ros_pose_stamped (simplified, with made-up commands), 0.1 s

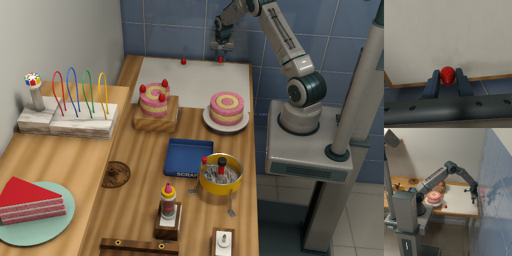R 418 -511 892, 1 -15 -99, 100 6 1, 28. Base. Camera 295 1381 2095, 10 -74 -66, -99 -16 3
pose: {position: {x: 0.4182, y: -0.5109, z: 0.8918}, orientation: {x: 0.683, y: 0.727, z: -0.049, w: 0.056}}
gripper: {position: 0.0278}
base: {forward: 0.0000, left: 0.0000, turn_left: 0.000}

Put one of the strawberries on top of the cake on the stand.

pose: {position: {x: 0.4128, y: -0.4556, z: 0.9177}, orientation: {x: 0.680, y: 0.730, z: -0.049, w: 0.055}}
gripper: {position: 0.0274}
